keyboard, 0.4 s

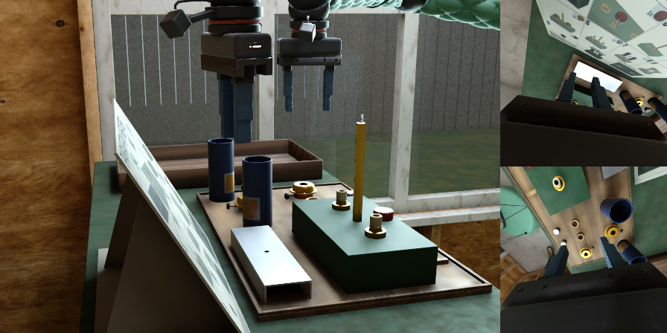R 106 153 1076, 0 100 0, -100 0 -9, 60. L -19 135 722, 0 100 0, -44 0 90, 29. Camera 388, 0 24 97, 100 1 0

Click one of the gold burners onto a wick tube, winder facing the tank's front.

R> a54 f80 w32 e1 L> a1 f1
